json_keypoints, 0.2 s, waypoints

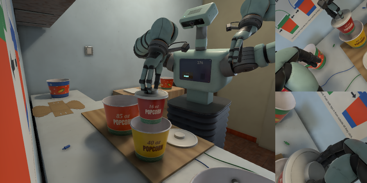R 606 104 234, 0 0 -100, 98 20 0, 33, tips 13 16 104, 18 62 105, 3 62 105. L 350 257 320, 0 0 -100, -100 0 0, 81, tips 13 10 103, 18 -89 104, 3 -90 105. Camera 951 387 327, -69 -69 -23, -71 71 1
{"right": {"points": [606.1, 104.4, 353.9, 579.9, 98.8, 233.9, 632.2, 109.4, 233.8], "thumb": [13.0, 16.1, 104.4], "index": [17.7, 61.6, 105.4], "middle": [3.5, 62.5, 105.4]}, "left": {"points": [350.7, 257.2, 439.8, 300.2, 257.1, 319.9, 400.8, 257.2, 319.7], "thumb": [12.7, 10.3, 103.3], "index": [17.8, -89.0, 104.3], "middle": [3.4, -89.5, 105.2]}}

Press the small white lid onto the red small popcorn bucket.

{"right": {"points": [605.0, 104.3, 322.2, 586.1, 100.3, 202.2, 623.8, 107.8, 202.2], "thumb": [14.0, 28.1, 102.4], "index": [17.4, 54.7, 103.9], "middle": [3.4, 57.6, 104.1]}, "left": {"points": [350.7, 257.0, 439.7, 300.3, 257.0, 319.8, 400.9, 257.1, 319.6]}}
